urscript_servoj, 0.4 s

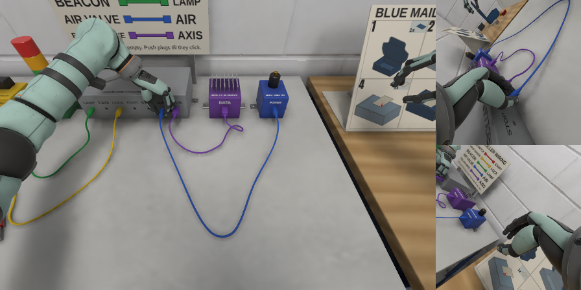R joints 29 68 23 115 102 -78 24, 539 -351 187, 43 21 -88, 79 38 48, 21, tips 13 23 104, 18 57 106, 4 56 105. L joints 85 40 -38 52 133 -110 -29, 645 153 46, -2 0 -100, 2 100 0, 8, tips 13 -28 104, 17 -48 105, 4 -48 105. Torso joints 151. Base. Head 0 34. Camera 211 -1 407, 66 0 -76, 0 -100 0
servoj([0.5044, 1.1915, 0.3998, 2.0014, 1.7800, -1.3552, 0.4234]) # right
rq_move(188) # right
set_thumb([0.013, 0.023, 0.104]) # right
set_index([0.018, 0.057, 0.106]) # right
set_middle([0.004, 0.056, 0.105]) # right
servoj([1.4776, 0.6938, -0.6669, 0.9020, 2.3187, -1.9134, -0.5101]) # left
rq_move(230) # left
set_thumb([0.013, -0.028, 0.104]) # left
set_index([0.017, -0.048, 0.105]) # left
set_middle([0.004, -0.048, 0.105]) # left
set_torso([0.151])
set_base([0.000, 0.000, 0.0000])
set_head([0.0001, 0.6019])

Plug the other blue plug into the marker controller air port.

servoj([0.5075, 1.1910, 0.3958, 1.9986, 1.7786, -1.3547, 0.4225]) # right
rq_move(186) # right
set_middle([0.003, 0.057, 0.105]) # right
servoj([1.4925, 0.6783, -0.6660, 0.8533, 2.3145, -1.9205, -0.5329]) # left
rq_move(255) # left
set_thumb([0.016, -0.056, 0.091]) # left
set_index([0.016, -0.029, 0.096]) # left
set_middle([0.004, -0.038, 0.101]) # left
set_head([0.0001, 0.5997])
